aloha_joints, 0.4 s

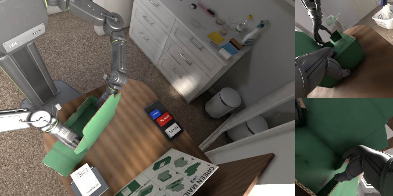R joints 95 50 -120 110 40 -46 77, 542 -188 73, 4 0 -100, 99 16 4, 59, tips 13 7 105, 18 74 106, 3 83 103, -11 77 102, -23 78 91. L joints 71 31 -96 78 118 -44 -64, 518 33 22, 0 -12 -99, 2 99 -12, 13, tips 13 -26 105, 17 -52 105, 3 -51 105, -11 -50 103, -23 -49 92. Torso joints 733. Base. Camera 797 -266 888, -11 51 -86, 82 54 22
[1.248, 0.538, -1.668, 1.363, 2.054, -0.767, -1.115, 0.16, 0.013, -0.026, 0.105, 0.017, -0.052, 0.105, 0.003, -0.051, 0.105, -0.011, -0.050, 0.103, -0.023, -0.049, 0.092, 1.657, 0.874, -2.099, 1.916, 0.702, -0.801, 1.345, 0.73, 0.013, 0.007, 0.105, 0.018, 0.074, 0.106, 0.003, 0.083, 0.103, -0.011, 0.077, 0.102, -0.023, 0.078, 0.091, 0.733, 0.000, 0.000, 0.000]

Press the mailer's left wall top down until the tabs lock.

[1.244, 0.526, -1.659, 1.333, 2.063, -0.782, -1.133, 0.13, 0.012, -0.027, 0.105, 0.018, -0.051, 0.105, 0.003, -0.050, 0.105, -0.011, -0.050, 0.103, -0.023, -0.049, 0.092, 1.654, 0.863, -2.110, 1.896, 0.741, -0.791, 1.324, 0.61, 0.013, 0.002, 0.105, 0.018, 0.076, 0.105, 0.003, 0.070, 0.107, -0.011, 0.077, 0.102, -0.023, 0.078, 0.091, 0.732, 0.000, 0.000, -0.001]
